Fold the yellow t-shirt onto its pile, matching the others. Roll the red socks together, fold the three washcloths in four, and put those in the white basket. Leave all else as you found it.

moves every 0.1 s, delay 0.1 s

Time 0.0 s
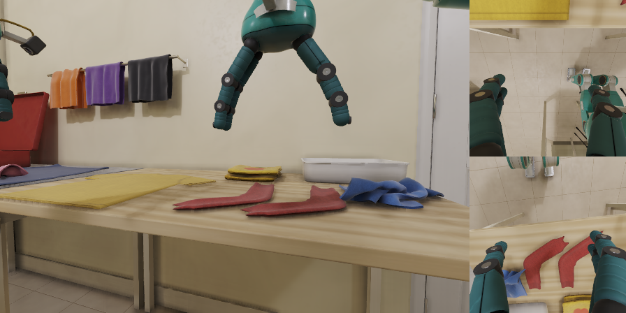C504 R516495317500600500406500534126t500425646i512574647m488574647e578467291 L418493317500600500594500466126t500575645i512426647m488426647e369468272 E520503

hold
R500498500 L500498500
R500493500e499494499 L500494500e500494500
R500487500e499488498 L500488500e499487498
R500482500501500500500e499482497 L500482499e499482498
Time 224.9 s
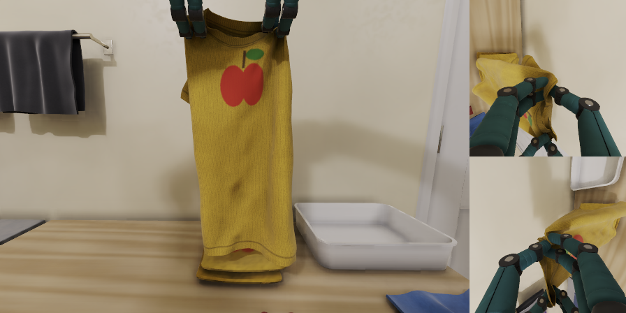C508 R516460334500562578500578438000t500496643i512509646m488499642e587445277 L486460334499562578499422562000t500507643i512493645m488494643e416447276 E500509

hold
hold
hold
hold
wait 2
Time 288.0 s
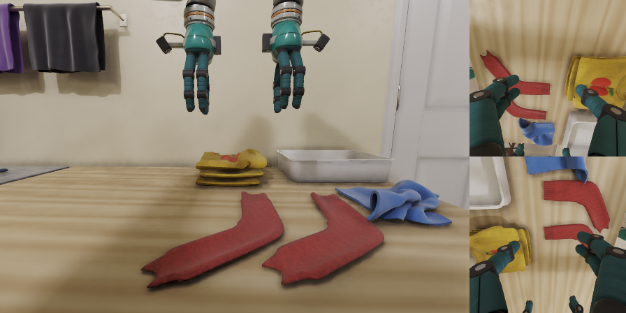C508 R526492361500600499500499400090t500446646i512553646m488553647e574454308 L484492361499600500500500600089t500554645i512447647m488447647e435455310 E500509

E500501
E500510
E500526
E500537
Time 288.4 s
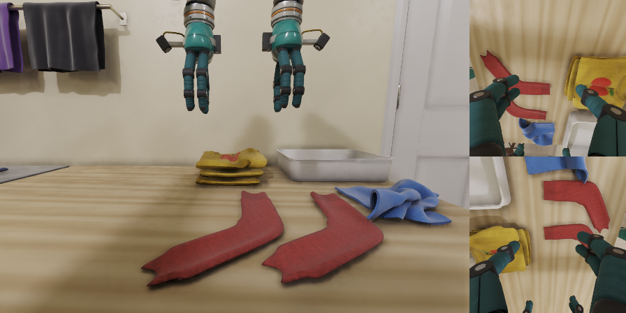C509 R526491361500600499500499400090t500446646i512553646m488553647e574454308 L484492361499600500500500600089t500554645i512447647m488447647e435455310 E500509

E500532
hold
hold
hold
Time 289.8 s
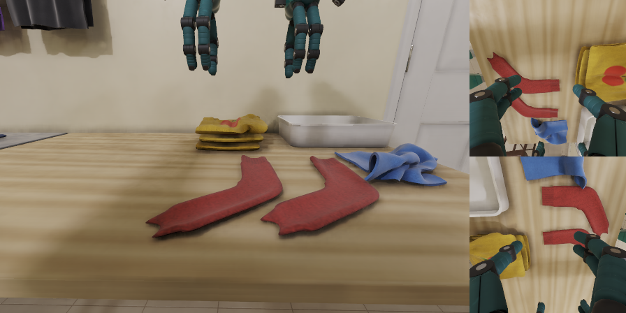C517 R529488357501600498499498400078t500452645i512547647m488548646e577448304 L487486349499600500514500599081t500549645i512451647m488450647e429445305 E500517

R517515496t500502500i500495500m500495500 L520509470498515500500t500494500i500505500m500505500
R516514496499501501500t500506500m500495500 L519510472498516500500t500492500i500505500m500505500
R515516496499501501500i500495500m500495500 L519512472498516500500t500491500i500505500m500508500
R514516497499501500500t500505500i500495500m500495500 L518513473499515500500t500496500i500505500m500505500
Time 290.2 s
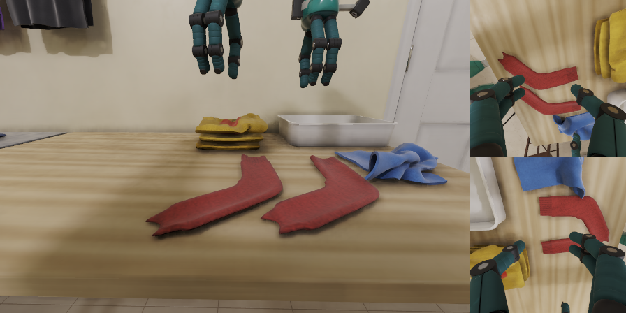C517 R537494355500600497497497400068t500456646i512541647m488541646e585452302 L495489336498600499536502593070t500544645i512457647m488456647e430445305 E500517

R514517497499502500500t500505500i500495500m500495500 L518515475499515501500t500496500i500508500m500508500
R512518497499502500500t500505500i500495500m500495500 L518516476499515501500t500495500i500505500m500505500
R511519498499501500500t500508500i500495500m500495500 L518518476499515500500t500491500i500508500m500508500
R509519498499501500500t500505500i500495500m500495500 L517519477499515500500t500495500m500505500
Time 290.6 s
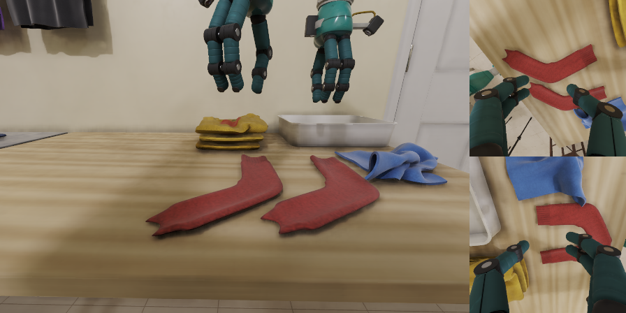C517 R543501353500600496494496400057t500462646i512536647m488536646e591456300 L503496324496600498557504582057t500538645i512464647m488464647e434448306 E500517

R509519498499501500500t500505500i500495500m500495500 L516520478499515500500t500495500i500505500m500505500
R508520498499501500500t500505500i500495500m500495500 L517521479499515500500t500495500i500505500m500505500
R506521498t500505500i500495500m500495500 L516522480498515500500i500505500m500506500
R505523498t500502500i500498500m500499500e506507497 L515525481499513500500t500499500i500502500m500502500
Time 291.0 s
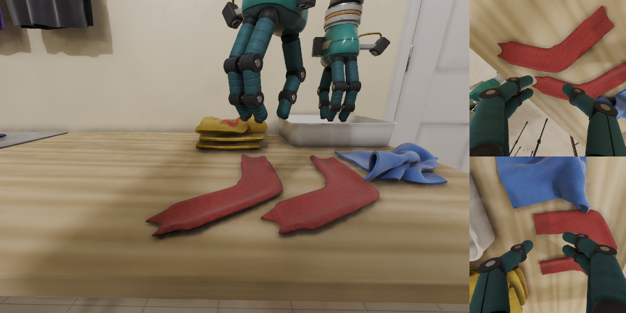C517 R547511352500600494493494400043t500469646i512530647m488530647e595462298 L512506313496600497576505565043t500530645i512470647m488470647e440454307 E500517

R505523499t500508498i500494499m500494499 L514528482500511500500t500493499i500506499m500506499
R503520499t500502500i500498500m500498500 L512530485500509500500t500498500i500502500m500501500
R502518499t500506498i500495499m500495499 L510529489500506500500t500494499i500505499m500505499
R501512500t500498500i500501500m500500501 L507522493500504500500t500501500i500499500m500499500
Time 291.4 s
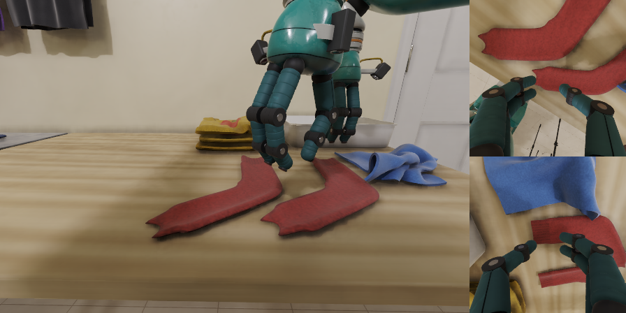C517 R549521351499600494493494400034t500475645i512525646m488526646e597465297 L517519306495600497585506552034t500526645i512475646m488475647e446461308 E500517

R501508500t500498500i500501500 L504514496500503500500i500499500
Rt500497501 L501507498
hold
hold
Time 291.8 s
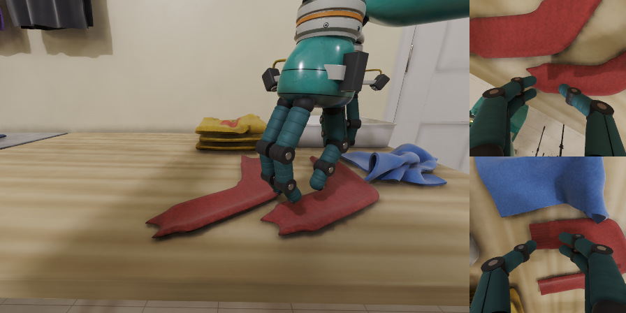C517 R549524351500600494493494400035t500473645i512526646m488526647e597466297 L519524304494600497587506549035t500526645i512474646m488474646e447463308 E500517

R500502499 L500502501
R500505499 L501504501
R500507499 L501506501
R500508499 L501507502
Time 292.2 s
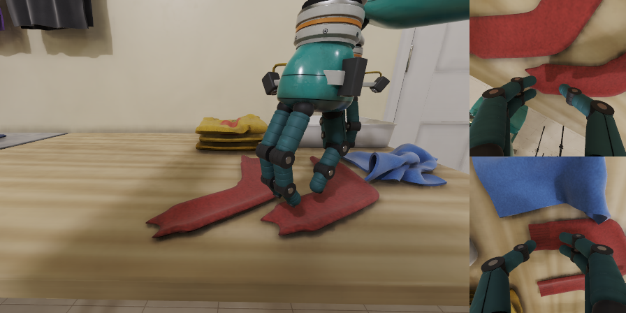C517 R549525351499600494493494400036t500473645i512526646m488526647e597467297 L519525304495600497587506549035t500526645i512474646m488474646e447464308 E500517

R500508499 L501508502
R500508498 L501508501
R500507499 L500507501
R501505499 L500505501
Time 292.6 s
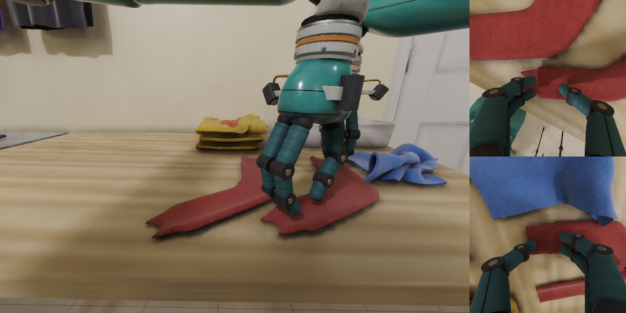C517 R549529350500600494493494400036t500473645i512526646m488526647e598469297 L519529305495600497587506549035t500526645i512474646m488474646e448466308 E500517

R500503500 L500503501
R500501500
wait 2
R500501500 L500500500
R500502500 L500502500
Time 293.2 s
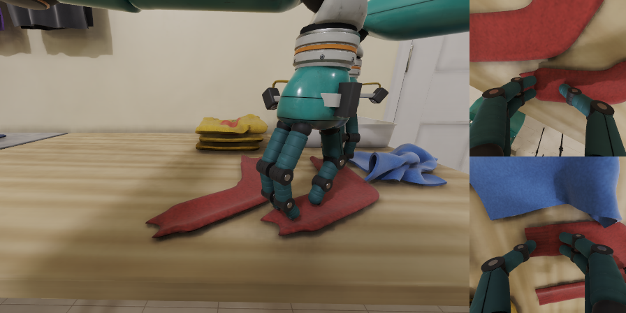C517 R549530350499600494493494400036t500473645i512526646m488526647e598469297 L519530305495600497587506549035t500526645i512474646m488474646e448466308 E500517

R500503500 L500503500
R500503500 L500503500
R500503500 L500503500
R500503499 L500503500
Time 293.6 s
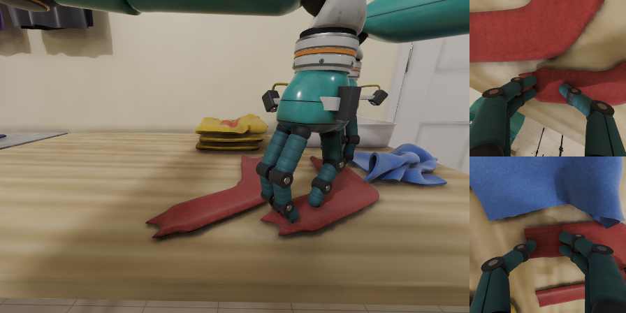C517 R549531350499600494493494400036t500473645i512526646m488526647e598470297 L519531305495600497587506549035t500526645i512474646m488474646e448467308 E500517

R500503499 L500503500
R500503500 L500503499t500501501
R500503500 L499503499
R500503500 L499503500499500500500
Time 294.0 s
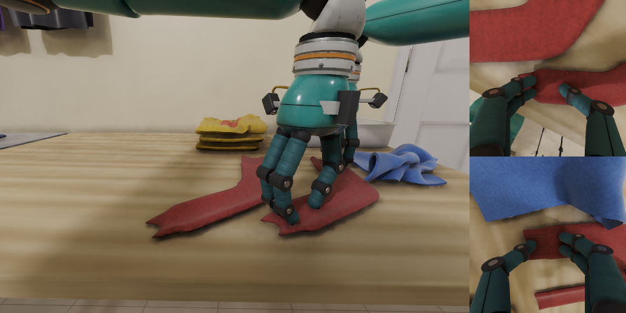C517 R549532350499600494493494400036t500473645i512526646m488526647e598471297 L519531305495600498587505549035t500526645i512474646m488474646e448467308 E500517

R500503500 Lt500502501
R500503500
Rt500503500i500498500m500496499 Lt500498500i500503500m500502500
R500503498t500511497i500492498m500490497 L501503500t500489497i500508498m500508498
Rt500518494i500486496m500484495 Lt500482494i500514496m500514496
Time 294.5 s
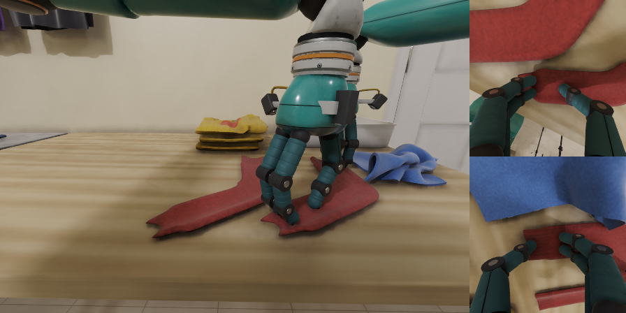C517 R549532350499600495493495400035t500473645i512526646m488526647e598471297 L519531306496600497587505549034t500526645i512474646m488474646e447468308 E500517

R500503498t500520493i500484495m500484495 L501503501t500480493i500516495m500516495
R500501498t500515494i500487496m500487496 Lt500485494i500513496m500514496
R500500498t500509497i500491498m500491498 L502501501t500491497i500509498
R500501498t500506499i500493499m500493499 L502502501t500494499i500507499m500507499
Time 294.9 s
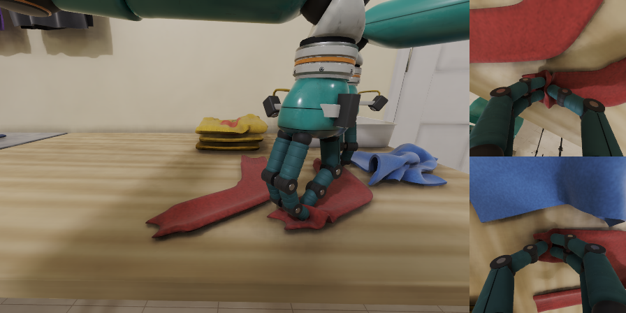C517 R549533349500600494493494400000t500493639i512511642m488509642e599471296 L520532306495600497587506549000t500506639i512490642m488490642e448468308 E500517

R500502498t500502501i500496500m500496500 L502503501t500497501i500504500m500504500
R500503498t500505499i500495499m500494499 L502503501t500494499i500507499m500506499
R500503498t500504499i500495499m500495499 L502504501
R500504498t500507497i500493498m500493498 L502504501t500492497i500509498m500509498
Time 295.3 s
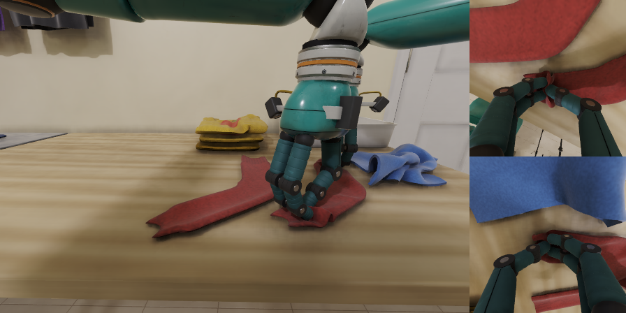C517 R549534348499600494493494400000t500495640i512507642m488506643e599471296 L521533306495600497587506549000t500505640i512491643m488491643e449468308 E500517

R500504498t500508497m500493498 L502503501i500509497m500509497
R500504497t500509497i500493498m500493498 L502503501t500491496i500510497m500510497
R500504497t500510496m500493497 L502504501t500490495i500511496m500510496
R500504497i500492497m500492497 L503503501
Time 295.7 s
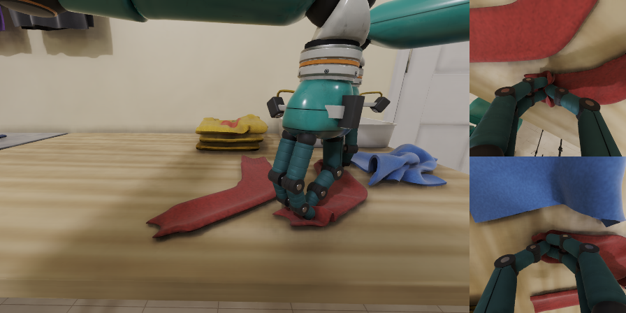C517 R549534348499600495493495400000t500495640i512506643m488504643e600471296 L521532307495600497587506549000t500505641i512492644m488492644e450468308 E500517

R500504497t500511495m500491497 L503503502
Ri500491497 Lt500489495
R501504498 L501503501m500510496
Rm500491496
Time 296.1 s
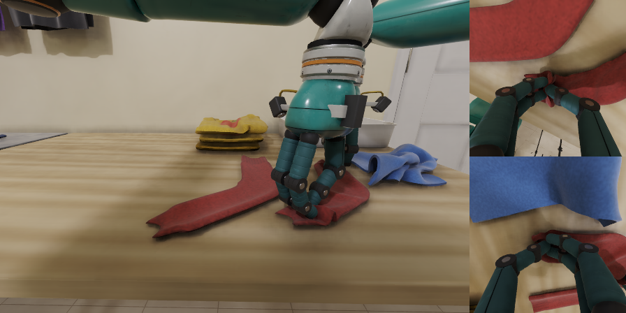C517 R549533347499600495493495400000t500495641i512506643m488504644e600471295 L522532307495600497587506549000t500505641i512492644m488492644e451468307 E500517

R501504499t500512494i500491496m500490496 Lm500511496
L500502501i500512496
hold
Ri500490496 Lt500489494i500512495
Lt500488494m500512495
hold
Rt500513494m500490495
hold
R500503500 Li500512495
R500501500 L500501501
R500498500t500513493i500489495m500489495 L500498501
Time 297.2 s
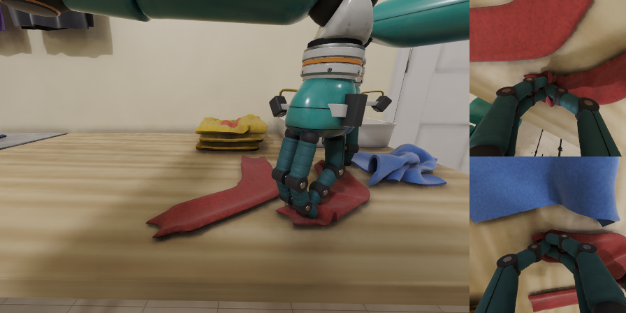C517 R549533347499600494493494400000t500496642i512505644m488504644e600471295 L522532307495600497587506549000t500505642i512492645m488492645e451468307 E500517

R499494500 L500494501
R499491500t500513493 L500491501
R499490500 L499491500
R499490500 L499492500t500487493
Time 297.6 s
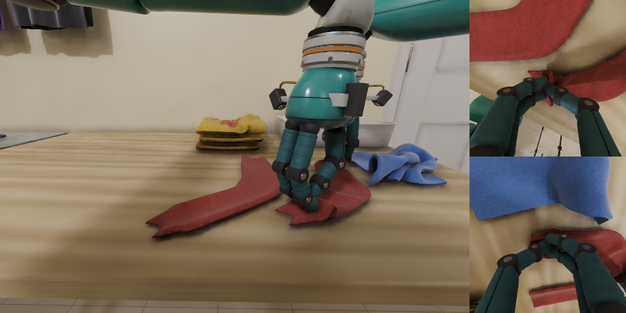C517 R548530346499600494493494400000t500496642i512505644m488503644e600470295 L522529307495600497587506549000t500505642i512493645m488493645e450467307 E500517

R499490501m500489495 L499491501
R499490501 L499491501
R499491501 L499491500
R499492500 L500493500
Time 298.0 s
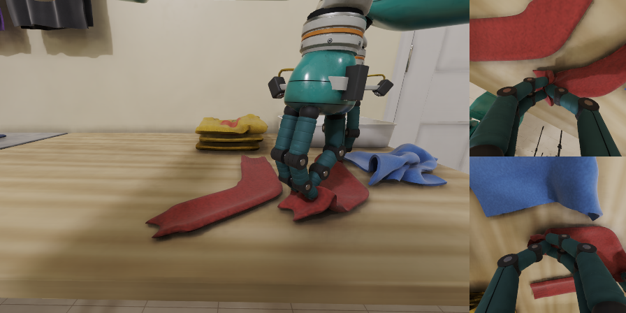C517 R548526347499600494493494400000t500496642i512505645m488503645e600468296 L522525307495600497587506549000t500505642i512492645m488493645e450465307 E500517

R499494500 L500495500i500512494
R499496501 L500497500
hold
hold
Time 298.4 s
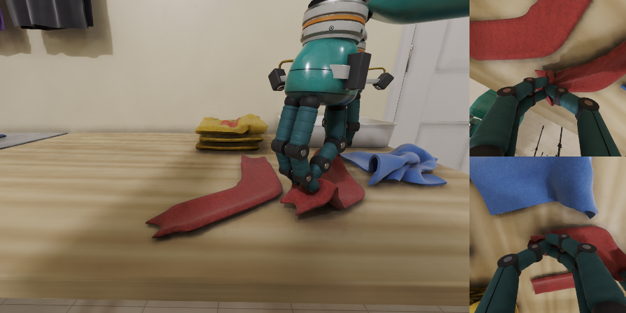C517 R548523347499600494493494400000t500496642i512505645m488503645e599467296 L522523308495600497587506549000t500505642i512492645m488493645e450463307 E500517

hold
L500500500
hold
R500500499 L500499500
R500498499 L500498500
R500496500 L500496500
R500493500 L499494500
R500491500 L499491500500499500500
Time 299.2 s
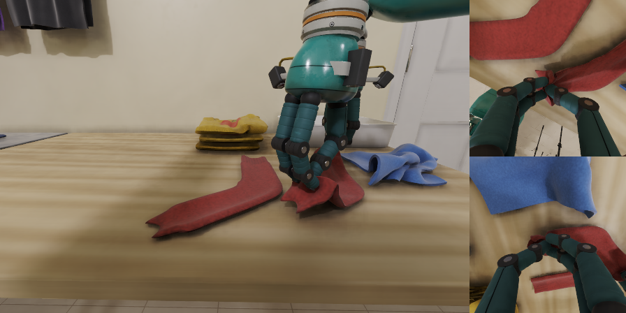C517 R547523347499600494493494400000t500496642i512505645m488503645e599467296 L522522308495600497587506549000t500505642i512492645m488493645e450463307 E500517

R500489500 L500489500
R499486500 L500487500
R499484500 L499485500
R498484500500499500500 L498485500
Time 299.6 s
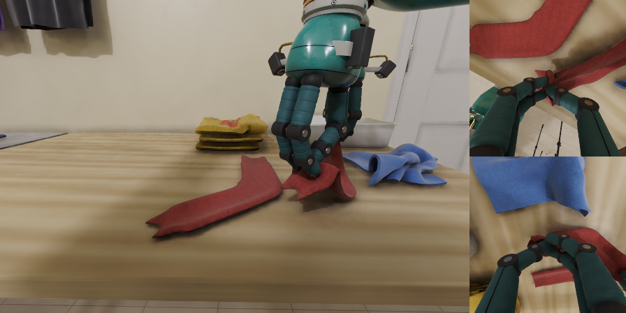C517 R547518347499600494493494400000t500496642i512505645m488503645e599465296 L521518308495600497587506550000t500505642i512492645m488493645e449460307 E500517

R498485500 L498486500
R497487500 L498487500500499500500
R497490500 L498489500
R497493501 L497492500
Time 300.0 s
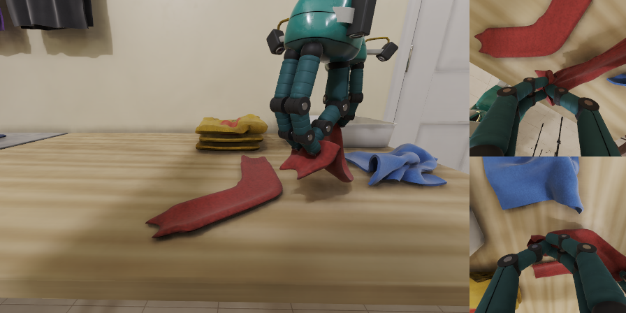C517 R546511347499600494494494400000t500496642i512505645m488503645e598462297 L521511308495600497586506550000t500505642i512492645m488493645e449457307 E500517

R497495501500499499500 L497494501
R496497500 L496496501500499500500
R494498500500499500500 L496497500
R493498499 L495498499500499500500
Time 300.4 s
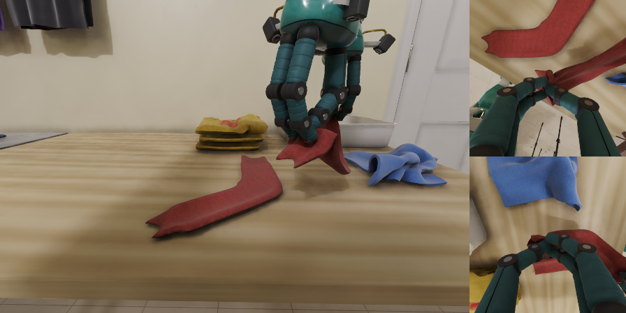C517 R545509347500600494495494400000t500496642i512505645m488503645e596461298 L519508308495600497586506551000t500505642i512492645m488493645e447455307 E500517

R493498499500499500500 L494498498500499500500
R492498499 L492498498500499500500
R490498499500499500500 L491498498500499500500
R488499498500498500500e494497503 L490499497500499500500
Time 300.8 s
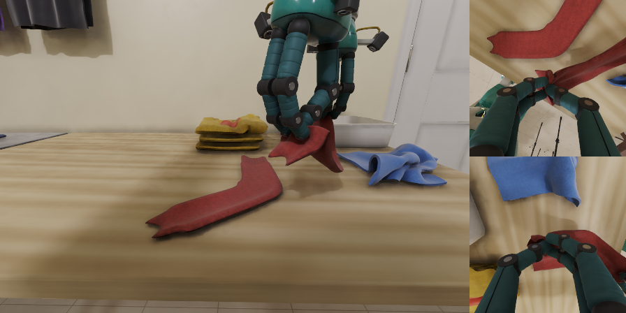C517 R542508347500600494496494400000t500496642i512505645m488503645e594461299 L516508307495600497585506552000t500505642i512492645m488493645e444455307 E500517

R488499498e492496504 L489499497500499500500
R487498498 L488498497
R486498498500499501500 L488498497500499500500
R485500497 L487500496499498501500
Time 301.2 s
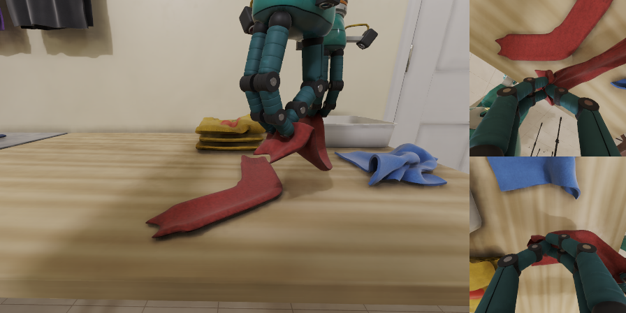C517 R536507346500600494498494400000t500496642i512505645m488503645e591459300 L512506306495600497584505553000t500505642i512492645m488493645e439454307 E500517

R484499498500499500500 L486499496
R483499497 L485499495500499500500
R483499497500499500500 L484500495
R483500497 L485500495
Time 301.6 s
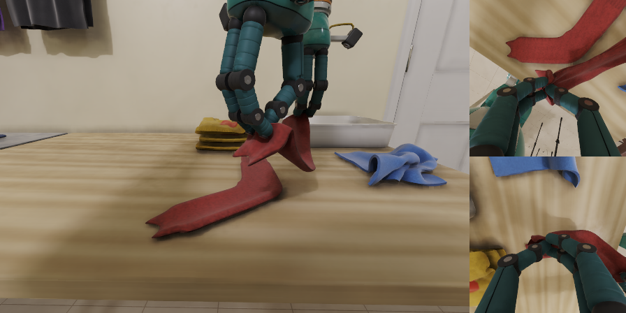C517 R529507345500600494499494400000t500496642i512505645m488503645e587460302 L505506304495600497583506555000t500505642i512492645m488493645e434454307 E500517

R485500498500499500500 L486500496500499500500
R487500498 L488500497
R490500498 L491500497
R492500499 L493500498
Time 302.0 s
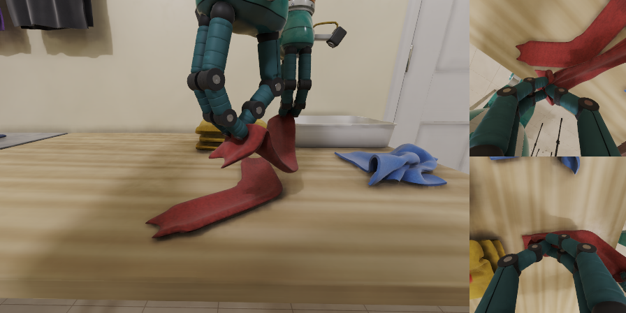C517 R523506344500600494501494400000t500496642i512505644m488503645e582460304 L499506302495600497583505556000t500505642i512493645m488493645e427454306 E500517

R495500499 L496500499
R497500500 L498500499
R499500500
hold
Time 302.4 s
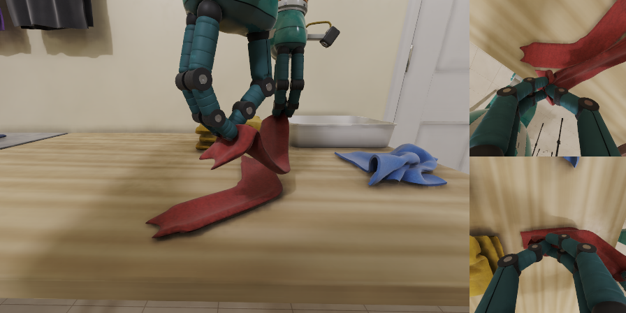C517 R520507343500600494501494400000t500496642i512505644m488503645e580460304 L497506302495600497583506556000t500505642i512493645m488493645e425454306 E500517

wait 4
R500501500 L499500500
R500502500 L499501500
R499503500 L500503500
R499504500 L500505500500499500500
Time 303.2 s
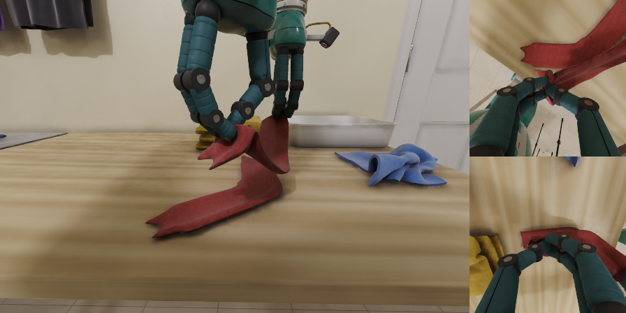C517 R520507343500600494501494400000t500496642i512505644m488503645e580460304 L497507302495600497583506556000t500505642i512493645m488493645e425454306 E500517

R499506501500499500500 L499507501
R499508501 L498508501
R498509501 L497508501
R497508501 L497508502
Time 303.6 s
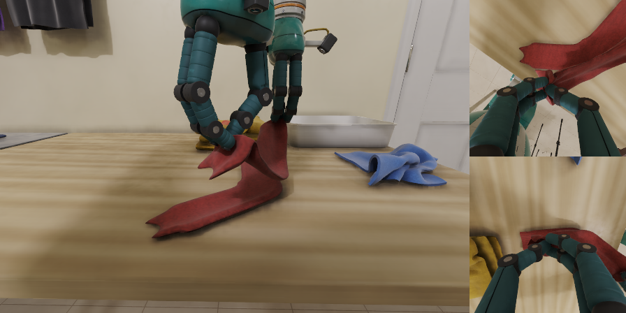C517 R520510344500600494502494400000t500496642i512505644m488503645e580462305 L496510302495600497582506557000t500505642i512493645m488493645e424457306 E500517

R497508502 L497508502
R497508502 L497509502
R497508502e497500501 L496509502
R496508502 L496508502
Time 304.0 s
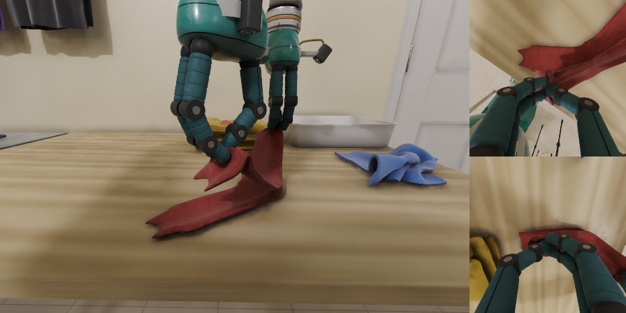C517 R518513344500600494502494400000t500496642i512505644m488503645e579464305 L495513303495600497582506557000t500505642i512493645m488493645e423458306 E500517

R495507503 L495507502
R494507503 L494506503
R494506503 L493506504
R494506504 L493507504500500501500
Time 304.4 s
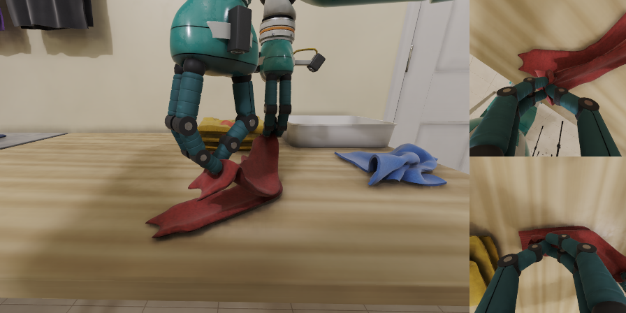C517 R516517345500600494502494400000t500496642i512505644m488503645e576465306 L493517304495600497582506557000t500505642i512493645m488493645e420460305 E500517

R494507504 L494507503
R494508503 L495507503
R495508502 L495508502
R495508502 L495508502
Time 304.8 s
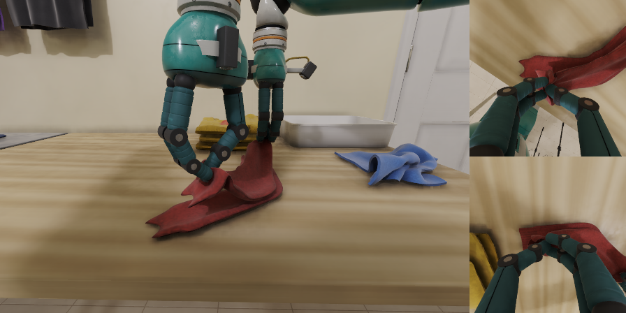C517 R514519347500600494502494400000t500496642i512505644m488503645e574466306 L490519305495600497582506557000t500505642i512493645m488493645e419462305 E500517

R495508503 L495508503
R496508503 L496508503
R496509502 L497509502
R497509501 L497509502
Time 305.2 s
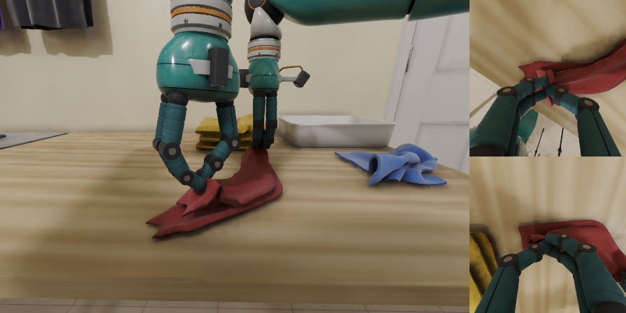C517 R512523348500600494502494400000t500496642i512505644m488503645e571468307 L488523306494600497582507557000t500505642i512493645m488493645e417464305 E500517

R497508502 L497508502
R498507502 L497507501
R499506501 L498506501
R499505500 L499505501
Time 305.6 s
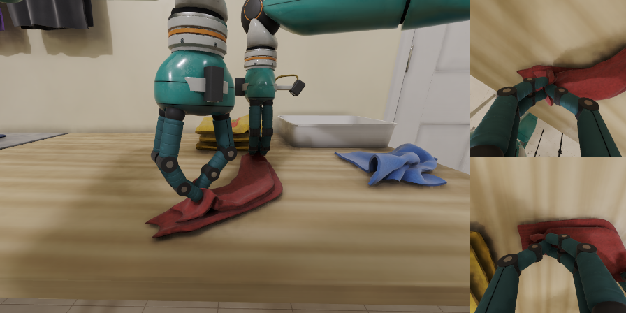C517 R510527349500600494502494400000t500496642i512505644m488503645e570470307 L487526307495600497582506557000t500505642i512493645m488492645e415466304 E500517

R499504500 L499504500
R499503500 L500503500
L500501500
L500500500
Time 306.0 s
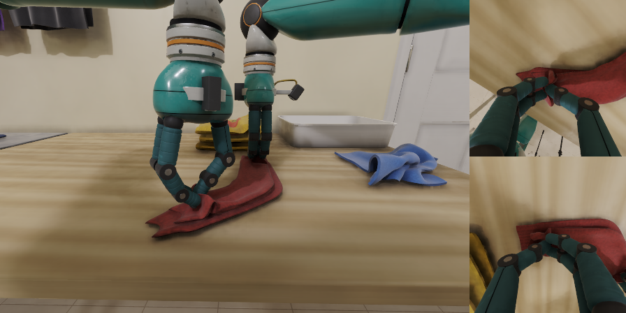C517 R510528349500600494502494400000t500496642i512505644m488503645e569471307 L487528307494600497582506557000t500505642i512493645m488493645e415467304 E500517

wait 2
R500500501t500512494i500490495m500490495 L499500500t500491496i500509496m500509496
R500500502t500503499i500497499m500498499 L498500499t500493497i500508497m500507497
R500500503t500493502i500505501m500507501 L498500498t500497499i500505498m500504498
R500499503t500490503i500508502m500510502 L498499499t500505501i500498500m500497500
